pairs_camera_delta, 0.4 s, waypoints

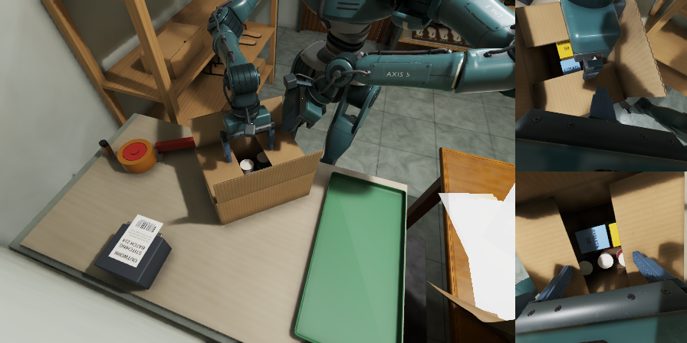R -21 -56 707, 5 69 72, -93 29 -21, 110. L 74 -123 699, -52 46 73, 10 -81 58, 0. Base. Camera 682, -1 -59 -81

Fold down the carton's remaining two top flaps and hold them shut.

R: position x=+1 y=+1 z=+2 rotation rx=+0.1 ry=+0.3 rz=-0.3 grip=+1 | L: position x=+14 y=+12 z=-101 rotation rx=+0.0 ry=-1.5 rz=-3.1 | base forward=+0 left=+0 turn_left=+0.0
